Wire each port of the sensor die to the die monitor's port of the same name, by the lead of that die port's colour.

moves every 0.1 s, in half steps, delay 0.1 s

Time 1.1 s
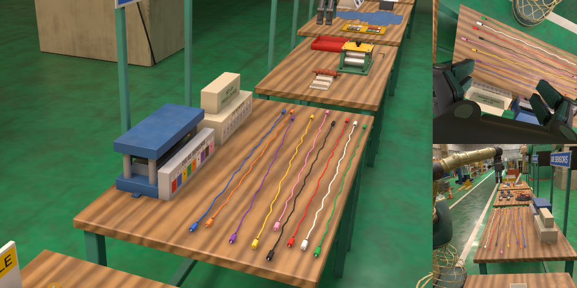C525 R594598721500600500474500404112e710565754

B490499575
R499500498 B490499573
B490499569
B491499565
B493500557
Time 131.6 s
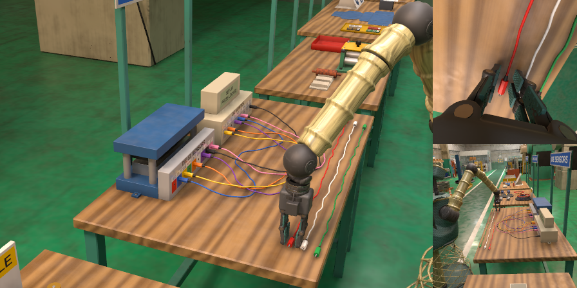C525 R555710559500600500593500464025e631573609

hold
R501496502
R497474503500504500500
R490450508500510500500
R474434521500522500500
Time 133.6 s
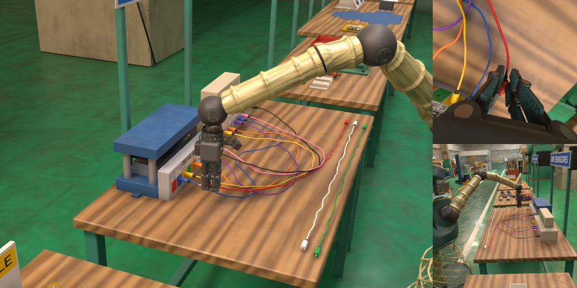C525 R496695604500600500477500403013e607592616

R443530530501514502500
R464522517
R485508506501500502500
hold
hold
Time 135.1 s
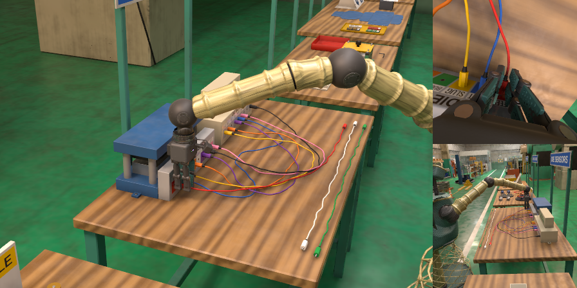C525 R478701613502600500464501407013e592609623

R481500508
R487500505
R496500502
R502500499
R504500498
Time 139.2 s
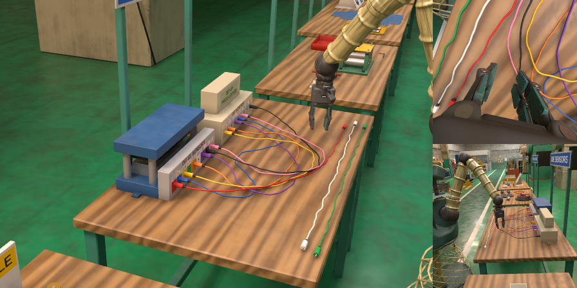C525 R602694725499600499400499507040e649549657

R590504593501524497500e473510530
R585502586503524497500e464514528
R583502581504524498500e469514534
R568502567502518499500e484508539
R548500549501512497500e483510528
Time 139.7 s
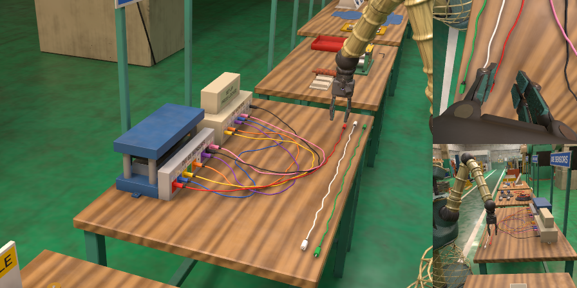C525 R626695749499600499405499531040e645550668

R527500530501508497500e478512509
Re482508499
R501498502
R501498502502500499500
hold
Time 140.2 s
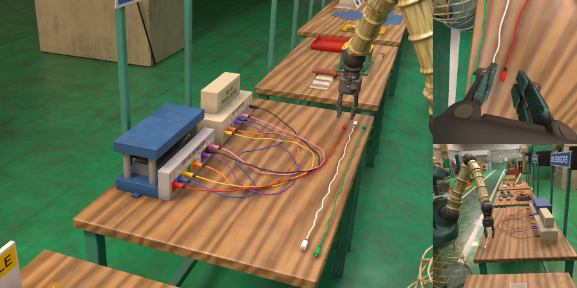C525 R633695756500600499407500537040e642552672

R500508500500500500488
R500524500500498500500
R500542500
R500554500
R502550499
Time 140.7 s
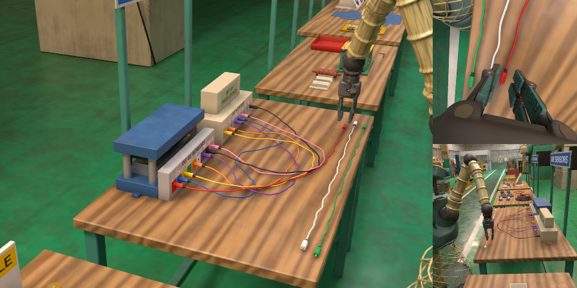C525 R633701756500600500407500536029e641553677

R502538499
R500522500
hold
hold
R501498497
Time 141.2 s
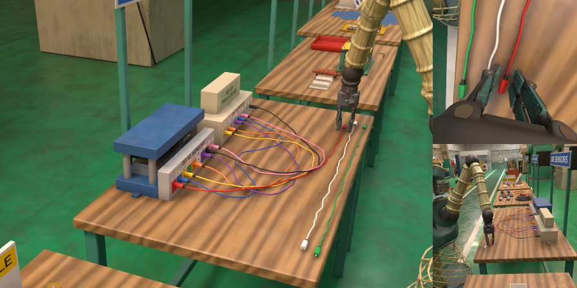C525 R633710756500600500407500536028e639555685

hold
hold
R500498500500500500472
hold
hold
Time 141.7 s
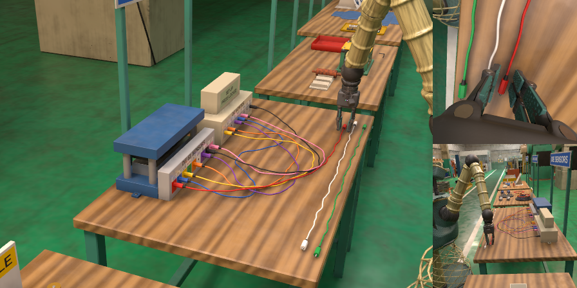C525 R633709756500600500407500536024e639555685

hold
R499496498
R495478498500496500500
R487454495500492500500
R465436488502482499500
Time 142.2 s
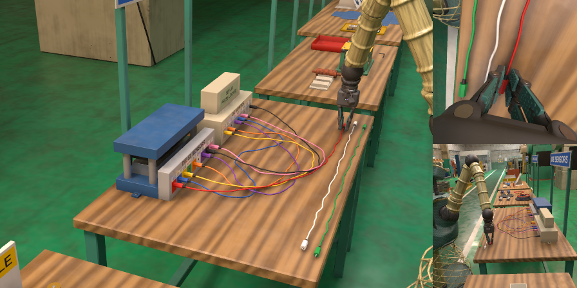C525 R633708756500600500406500535014e640554683

R443436482502470499500
R418458475500460500500
R403482473498454501500
R395494471498450501500
R395498470499450503500e489506500
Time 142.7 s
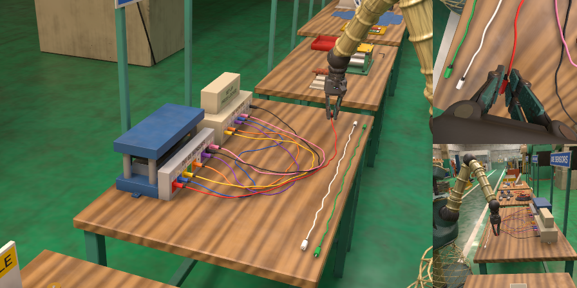C525 R615695751501600500400501505013e641552669

R395498470499450503500e486508503
R395498470501450502500
R395500470501450502500
R395500470499450503500
R395498470499452503500
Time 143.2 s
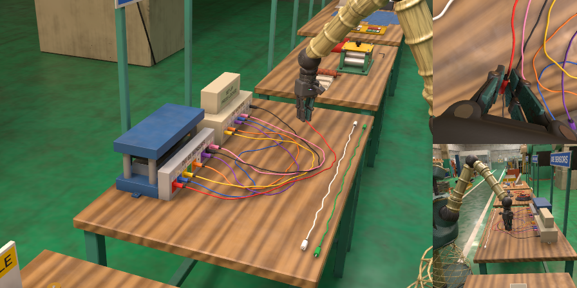C525 R586695742501600501409501458014e636555669

R395498471499452503500
R395498470499450503500
R395498470501450502500
R394500472501450502500e461526520
R395504476499454503500e458530524
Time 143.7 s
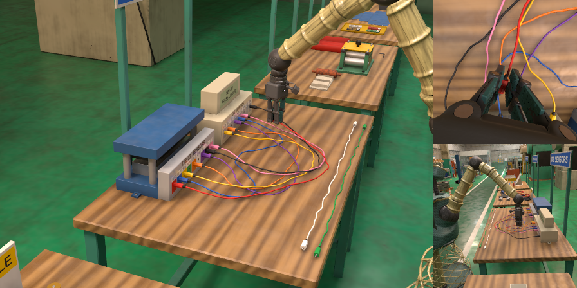C525 R556694734501600501439501421014e629560674

R402516488499464503500e452540530
R412528501501476502500e448544532
R437528509499488503500e457538528
R463522509e473526519
R487510505e487514510
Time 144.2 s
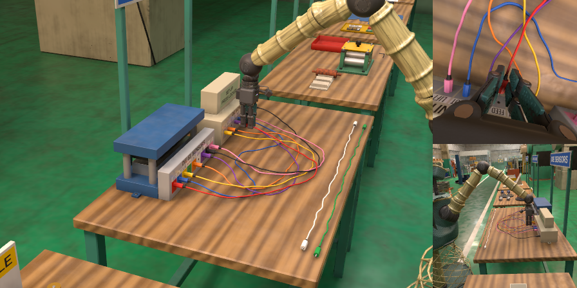C525 R532699731501600500464500407014e615570680

R499500503e497504503
Re501500502
hold
hold
hold
hold
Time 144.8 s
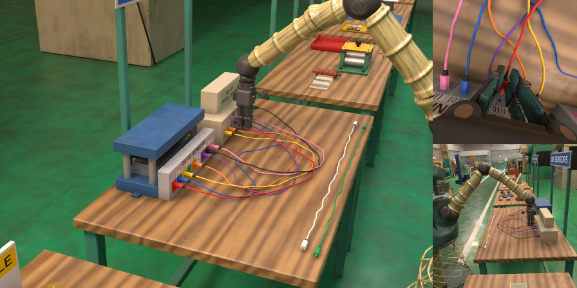C525 R530701732500600500464500407014e614572682

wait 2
R493498499
R484498498
R481498501
R483498505
R485500506
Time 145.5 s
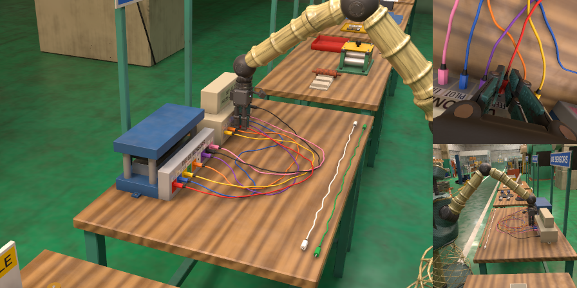C525 R526700732500600500464500407014e612573682

R484498504
R483498505
R481498508
hold
R491498504
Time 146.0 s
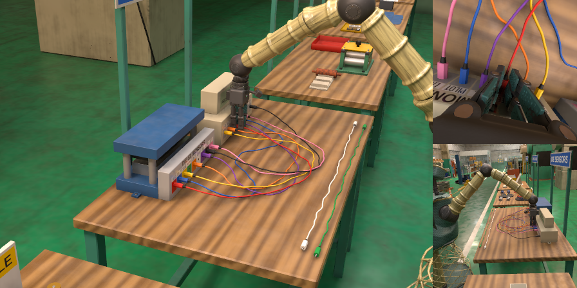C525 R524700733501600499464499407014e610576683

R496498502
R502498499
R504498498
R506498498
hold
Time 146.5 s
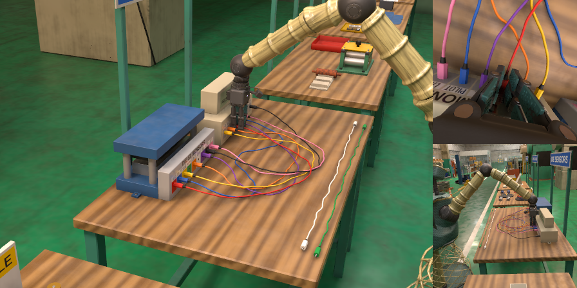C525 R524701733500600500464500407014e611575683

hold
R502498499
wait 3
R502498499500500500512
hold
hold
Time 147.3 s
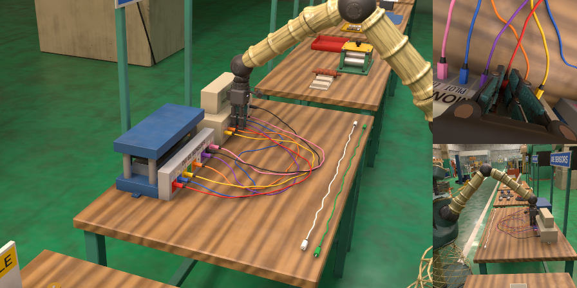C525 R524701733499600500464499407018e611575683

hold
R506490498
R518470497502502499500
R539454501502508499500
R571452516500520500500
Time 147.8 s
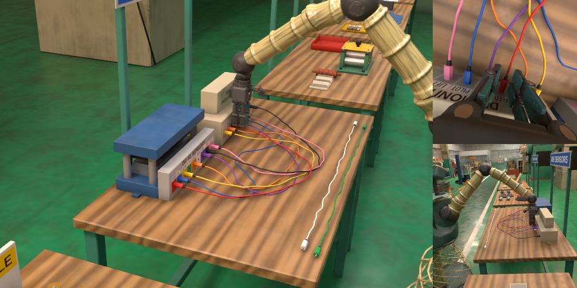C525 R527697733500600500463500407026e613573682

R595464531500532500500
R610482537499542498500
R614496536499544498514
R617502532499546498500e539470480
R620504529499546498500e534474477
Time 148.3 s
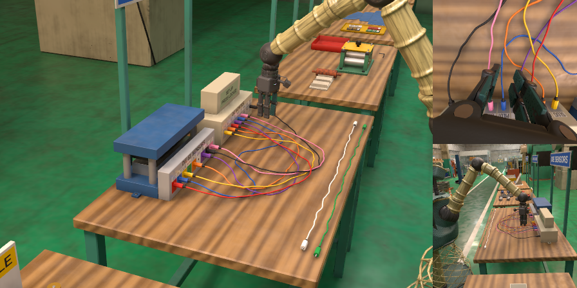C525 R554690742499600500433500425037e627562679

R619504527499546498500e533478480
R621506526499546498500
R620506529501546497500
R619506527501546497500
R618506525502546499500
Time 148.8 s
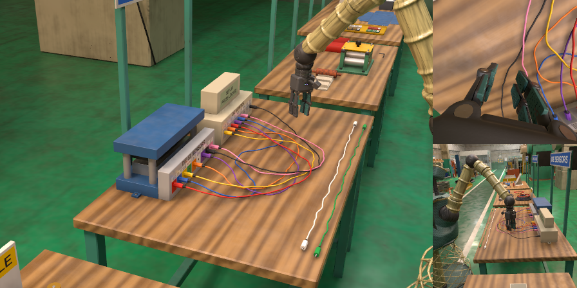C525 R587692750500600500408500461040e637555675

R620506529500546500500
R620506529499546498500
R619506527498544496500e494502490
R617506528501544497500e474510485
R614506525501544497500e482508499
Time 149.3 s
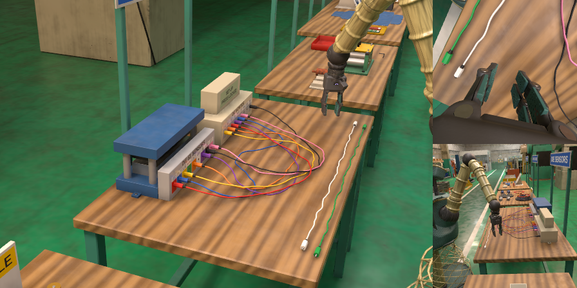C525 R620694758499600499400499504040e643552675

R610506526501542497500e495504515
R596506523501536497500e494506517
R567502516501526497500e474514506
R541502509501516497500e462518498
R519500505e472514496
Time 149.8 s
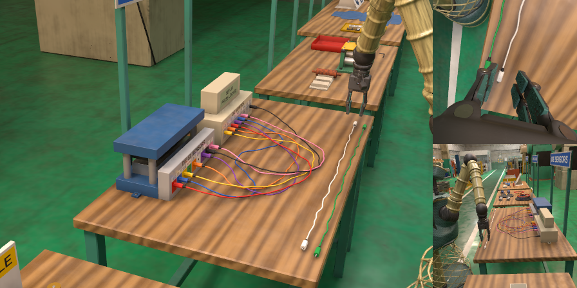C525 R645695764499600500407499536040e641553678

R505500502499502498500e488508496
Re495504498
hold
hold
hold
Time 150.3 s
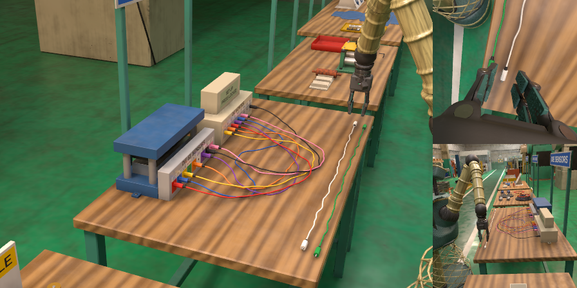C525 R646695764500600500407500537040e638555677

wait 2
R499516498500498500488
R499536498
R500552500
R500556500
R501546497501498502500
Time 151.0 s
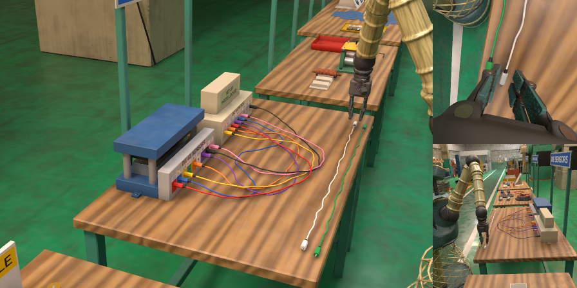C525 R646702764500600500407500537028e638556683

R501528497
R501512497
R499502498
hold
hold
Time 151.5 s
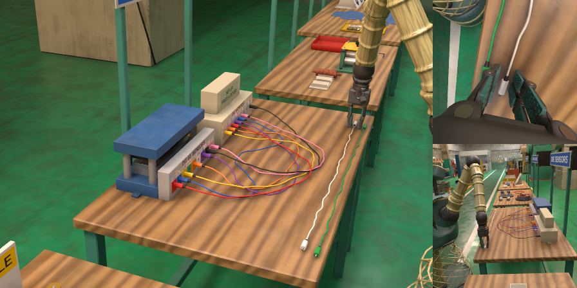C525 R646709764500600500407500536028e639556691

R500498500502500499472
R500500500
hold
hold
R500496500
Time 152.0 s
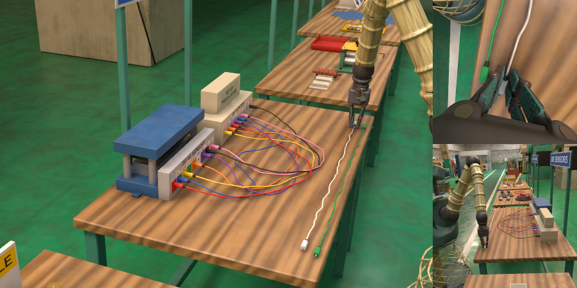C525 R646709764500600501407500536014e638557690

R496478500500496500500
R487456501500492500500e494494459
R470438501500482500500e494492444
R446434505500470500500
R425454507499460498500
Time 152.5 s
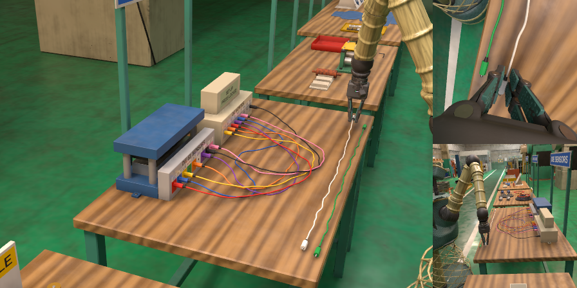C525 R642701765500600501404499529014e638555682

R409478509500454500500
R401494510498450501500
R401498510498450501500
R401500510501450502500
R400500508501450502500
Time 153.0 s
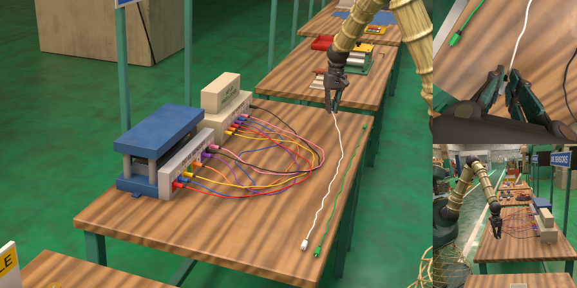C525 R618694767501600500401501485014e637556680

R400498508501450502500e490512528
R399498511499450503500e487514531
R401500510499450503500
R401500510501450502500
R399500511502450504500
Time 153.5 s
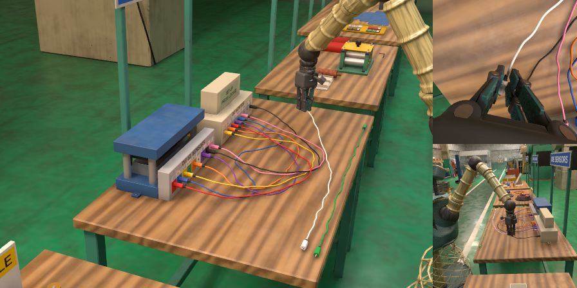C525 R587694770501600500422501437014e631561689

R398500509501450502500
R399502511501452502500
R399506513499456503500
R405516517499466503500e463542541
R420526520501478502500
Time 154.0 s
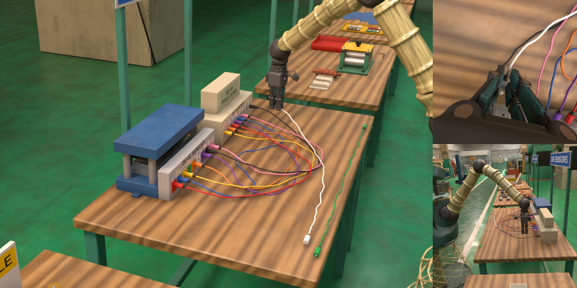C525 R561695772501600500454500411014e626567699

R443526514501488502500
R468520511
R489508505
R498500501
R502498499
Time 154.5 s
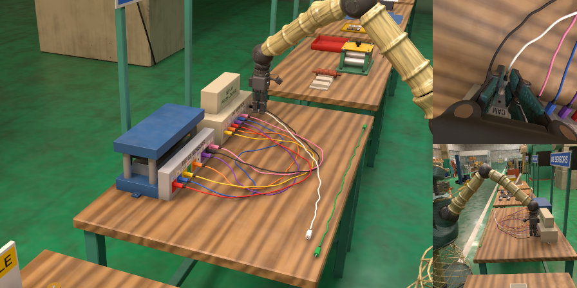C525 R547701776500600500464500407014e618576705

hold
hold
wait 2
R501496497
hold
hold
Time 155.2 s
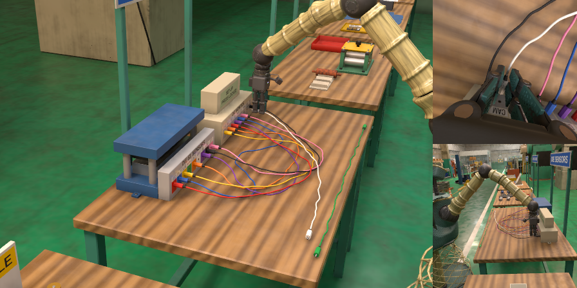C525 R547701776500600500464500407014e618576705

hold
R491498499
R482498499
R480498499
R482498503
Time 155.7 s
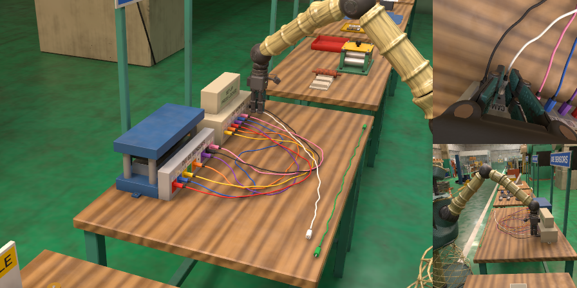C525 R545701776500600500464500407014e617576705

R483498507
R483498507
R481500506
R481500506
R487500505
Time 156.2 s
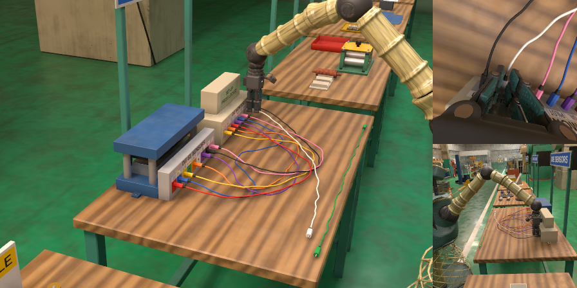C525 R541700777501600499464500407014e614579706

hold
R494500502
R500500500
R501500497
R501500497
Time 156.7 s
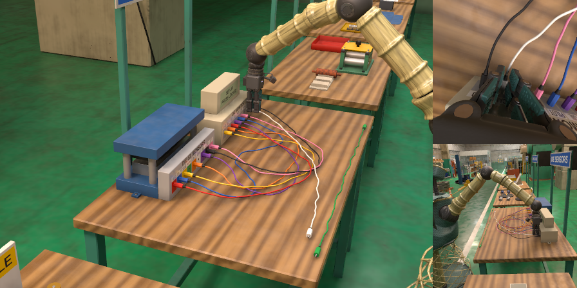C525 R542701777501600500464500407014e614579706

hold
hold
R501500497500500500512
hold
hold
hold
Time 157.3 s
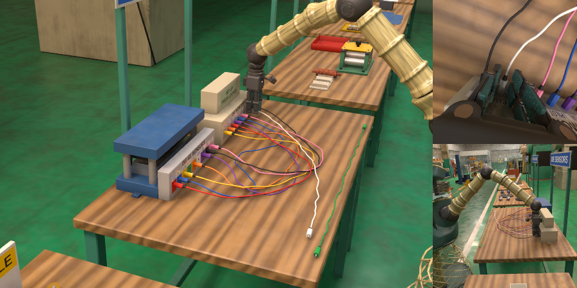C525 R541701777500600500464500407026e615579705

R505486496500498500500
R513466490
R526454468501490502500
R538454435501476502500
R542464407500468500500
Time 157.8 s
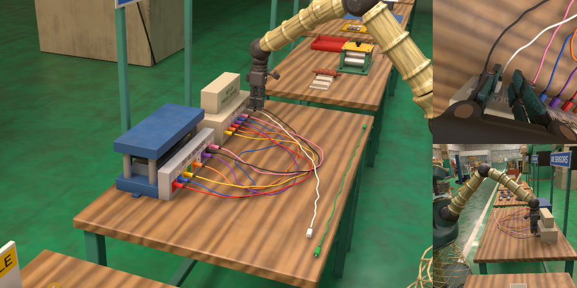C525 R545694772500600500470500405026e619574703

R537478390499466498500
R529492380499466498514e537458442
R519500378500468500500e529464439
R512504376499472498500
R511502373499474498500
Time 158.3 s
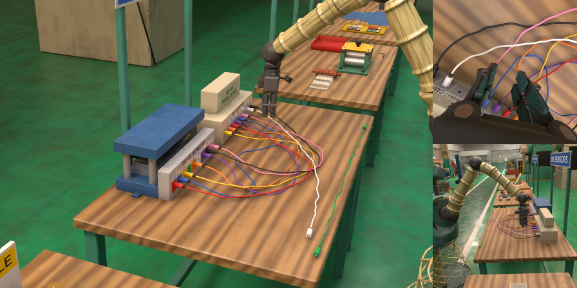C525 R554691741499600501501501400040e632560688

R511502373500474500500
R511502374498474501500
R510504375497474499500
R510504375499474498500
R509502373500472500500e521488446
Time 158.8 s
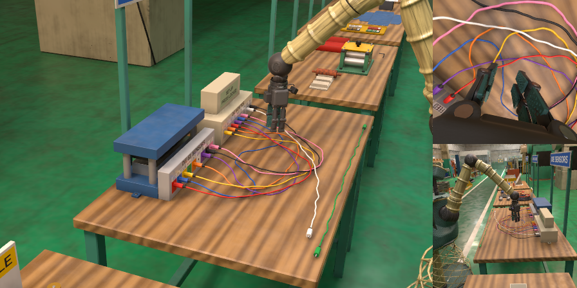C525 R557692707500600501526501403040e639553673

R511502373498472501500e522490448
R511502374497474499500
R510504375497474499500
R509504373497474499500
R509502373498474501500
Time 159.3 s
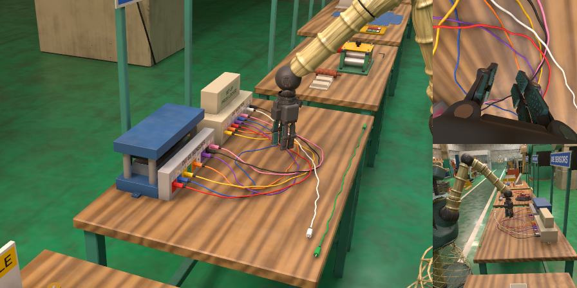C525 R560693672500600501550501413040e645551657

R508502376498474501500
R510502375497474499500e510502451
R510504375497474499500
R509504373498474501500
R509502373498472501500
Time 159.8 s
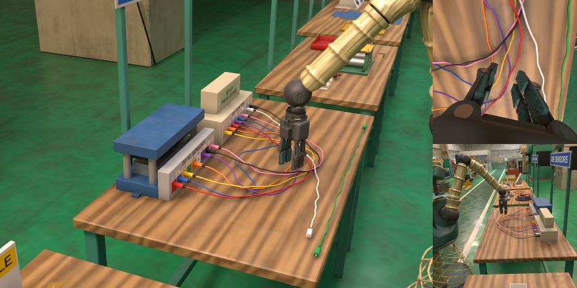C525 R563694637500600501570501428040e649551643

R509502373497472499500
R508504371497474499500
R509504373498474501500e502514447
R508502376498474501500
R509502373497474499500
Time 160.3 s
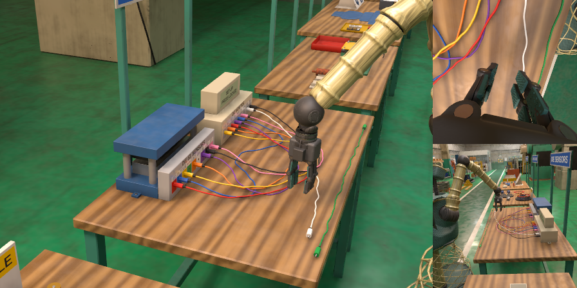C525 R567695603500600501586501449040e651554628

R507502380497476499500
R506502387498476501500
R505502407498480501500e484516483
R504502436498488501500e479510502
R501500465497494499500
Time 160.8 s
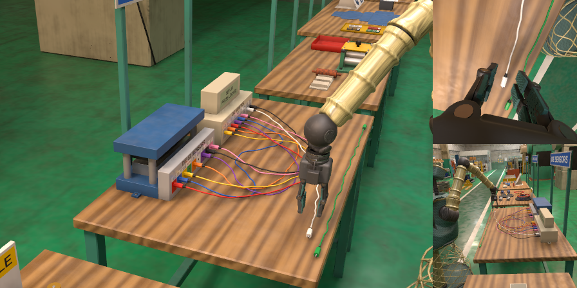C525 R569696573500600501595501468040e650559617

R501498487
hold
hold
R498500501500500500500
R498508501500498500488
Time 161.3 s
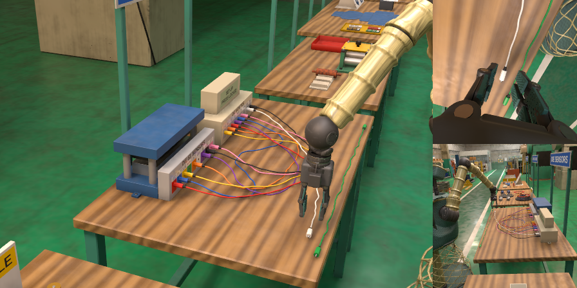C525 R569696571500600500595500470040e648559618

R500526500
R500542500
R500556500
R500554500
R500538500
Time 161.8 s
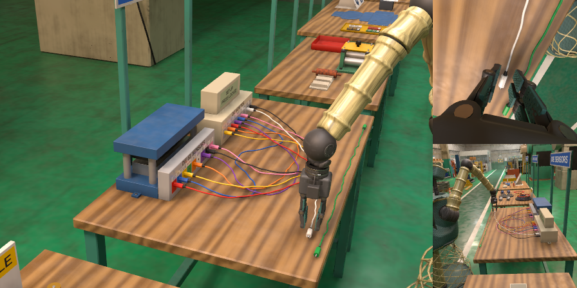C525 R569706571501600500596500471028e643562616

R500520500
hold
R500500500
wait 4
R500500500
hold
hold
R500500500500500500472
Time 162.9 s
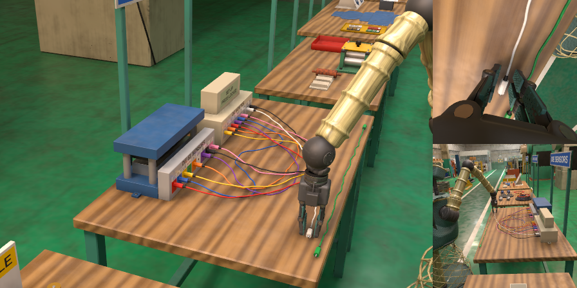C525 R569710571500600500596500471028e640565614

hold
hold
hold
R499488503500502500500
R494464507500506500500
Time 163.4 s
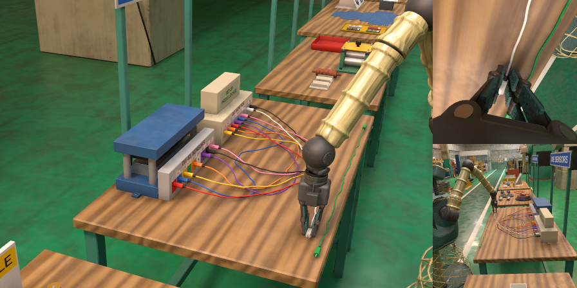C525 R569710571500600500596500471013e640565614

R485442521500514500500
R472434544500526500500e528476517
R455448564500538500500e515484515
R442474580500546500500e493498516
R437492588502550499500
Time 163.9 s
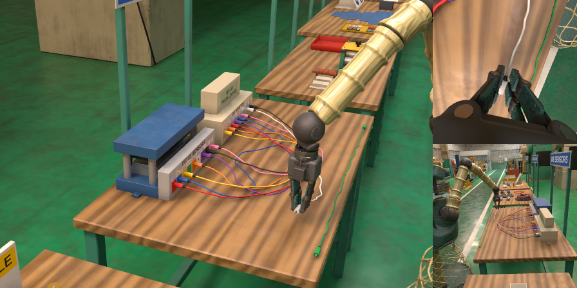C525 R561696582500600499586500448013e645560619

R435498589502550499500
R437498588501550502500
R436498591501552502500
R434498592501552502500
R435500589500550500500e463520504
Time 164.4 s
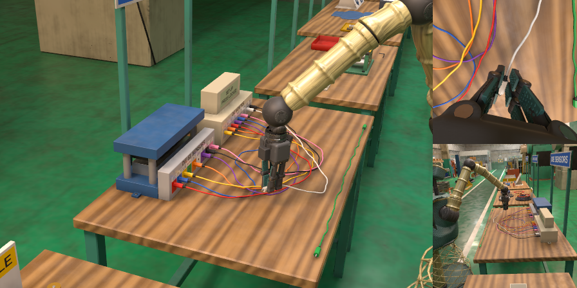C525 R542695607500600499551499414013e637563623

R435498589502550499500e460524503
R437500588503550501500e460526508
R436500591501552502500e457528511
R436498591501552502500
R437498588500550500500
